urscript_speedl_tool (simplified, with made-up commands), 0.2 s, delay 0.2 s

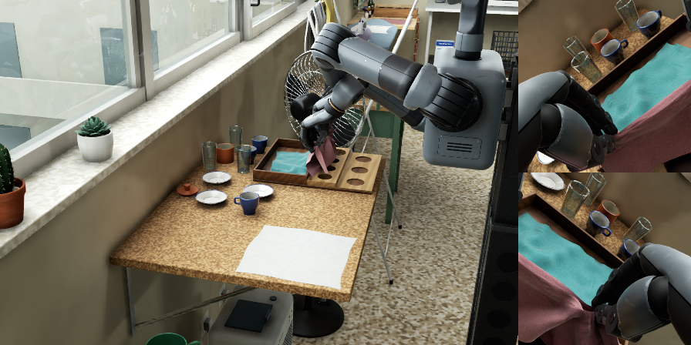R 219 679 1979, 1 100 -5, -97 2 22, 0, tips 17 46 120, 24 56 125, 6 55 124, -13 48 121. L 176 678 1824, 2 100 4, 94 -1 -33, 0, tips 16 -43 121, 24 -55 124, 6 -56 124, -13 -50 121. Base. Camera 794, 0 39 92, 100 0 0

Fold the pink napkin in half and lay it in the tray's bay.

right: speedl(in_tool([-0.009, 0.098, 0.041, 0.05, 0.00, -0.01]), a=5)
right: rq_move(255)
right: set_thumb([0.000, 0.000, 0.000])
right: set_index([0.000, 0.000, 0.000])
right: set_middle([0.000, 0.000, 0.000])
right: set_ring([0.000, 0.000, 0.000])
left: speedl(in_tool([-0.004, -0.097, 0.039, -0.05, 0.01, -0.01]), a=5)
left: rq_move(255)
left: set_thumb([0.000, 0.000, 0.000])
left: set_index([0.000, 0.000, 0.000])
left: set_middle([0.000, 0.000, 0.000])
left: set_ring([0.000, 0.000, 0.000])
set_base([0.000, 0.000, 0.00])
